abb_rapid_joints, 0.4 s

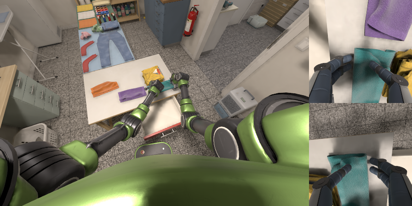R joints 9 19 73 21 -49 150, 675 -279 858, 12 2 -99, -97 -23 -12, 42, tips 0 -30 145, 12 29 147, -12 29 147. L joints -35 29 58 -39 -58 -119, 629 -79 858, 11 3 -99, 97 22 11, 41, tips 0 29 145, 12 -28 147, -12 -28 147. Torso joints 698. Base. Head -9 63. Camera 97 -11 1683, 45 -7 -89, -15 -99 0
T_ROB_R: MoveAbsJ [8.9,19.5,72.5,21.2,-49.3,149.8], vmax, fine, tool0;
T_ROB_R: g_MoveTo 41.9;
T_ROB_R: Set_thumb [0.0,-30.1,145.5];
T_ROB_R: Set_index [11.5,29.3,147.1];
T_ROB_R: Set_middle [-11.5,28.6,147.1];
T_ROB_L: MoveAbsJ [-35.3,29.0,57.8,-39.5,-58.3,-119.4], vmax, fine, tool0;
T_ROB_L: g_MoveTo 40.7;
T_ROB_L: Set_thumb [0.0,29.4,145.3];
T_ROB_L: Set_index [11.5,-28.5,146.7];
T_ROB_L: Set_middle [-11.5,-28.3,146.6];
Set_torso [697.8];
Set_base [0.0,0.0,0.0];
Set_head [-8.7,63.0];

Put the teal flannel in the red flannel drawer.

T_ROB_R: MoveAbsJ [9.0,20.0,70.1,21.9,-47.6,149.0], vmax, fine, tool0;
T_ROB_R: Set_thumb [0.0,-30.1,145.4];
T_ROB_R: Set_index [11.5,29.7,146.9];
T_ROB_R: Set_middle [-11.5,28.5,147.2];
T_ROB_L: MoveAbsJ [-35.2,29.7,55.0,-40.2,-56.7,-117.9], vmax, fine, tool0;
T_ROB_L: Set_thumb [0.0,29.4,145.2];
T_ROB_L: Set_index [11.5,-28.7,146.4];
T_ROB_L: Set_middle [-11.5,-28.4,146.2];
